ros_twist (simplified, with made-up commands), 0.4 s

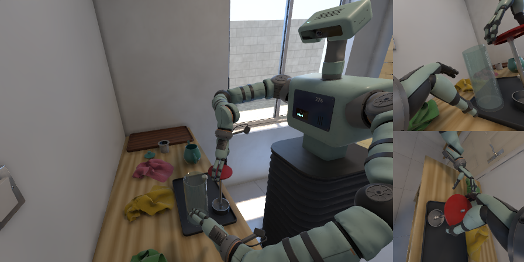R 479 33 191, -8 -15 -99, 64 75 -17, 81, tips 13 14 106, 18 114 88, 3 113 90. L 594 171 106, 7 -79 -60, -65 42 -63, 81, tips 13 10 103, 18 -89 104, 3 -90 105. Base. Camera 690 562 592, -20 -90 -39, -97 24 -6

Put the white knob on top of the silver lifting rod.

right_twist: {linear: {x: 0.008, y: 0.008, z: 0.028}, angular: {x: 0.00, y: 0.00, z: 0.00}}
right_gripper: {position: 0.081}
right_thumb: {thumb_x: 0.003, thumb_y: -0.092, thumb_z: -0.030}
right_index: {index_x: 0.000, index_y: -0.004, index_z: 0.001}
right_middle: {middle_x: 0.000, middle_y: -0.005, middle_z: 0.003}
left_twist: {linear: {x: 0.000, y: 0.000, z: 0.000}, angular: {x: 0.00, y: 0.00, z: 0.00}}
left_gripper: {position: 0.081}
left_thumb: {thumb_x: 0.000, thumb_y: 0.000, thumb_z: 0.000}
left_index: {index_x: 0.000, index_y: 0.000, index_z: 0.000}
left_middle: {middle_x: 0.000, middle_y: 0.000, middle_z: 0.000}
cmd_vel: {linear: {x: 0.000, y: 0.000}, angular: {z: 0.000}}
